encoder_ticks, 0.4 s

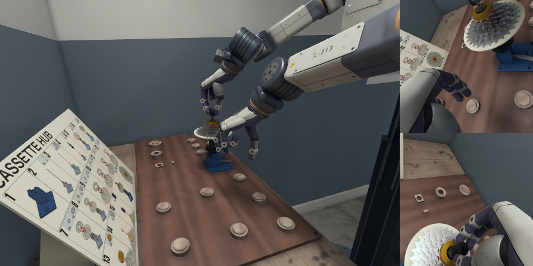R joints 57 8 -82 88 21 -103 105, 539 15 1043, 1 -1 -100, 85 -53 1, 13, tips 14 31 125, 24 59 126, 6 57 126, -10 42 59, -22 40 53. L joints 44 55 -84 112 22 -45 54, 462 177 963, 0 0 -100, -91 42 0, 61, tips 15 -8 124, 24 -85 125, 6 -85 125, -10 -40 66, -21 -39 60. Torso joints 922. Base. Camera 488 693 1210, 13 -93 -34, -99 -13 -5
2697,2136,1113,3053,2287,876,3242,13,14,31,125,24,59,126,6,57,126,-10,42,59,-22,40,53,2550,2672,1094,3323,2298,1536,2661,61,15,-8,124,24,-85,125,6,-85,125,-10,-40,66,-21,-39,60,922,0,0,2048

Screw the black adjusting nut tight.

2697,2137,1112,3054,2287,878,3241,28,14,25,125,24,68,126,6,68,125,-10,41,61,-22,40,55,2550,2672,1094,3322,2298,1536,2661,62,15,-8,124,23,-85,125,6,-85,126,-10,-41,65,-21,-39,60,922,0,0,2048
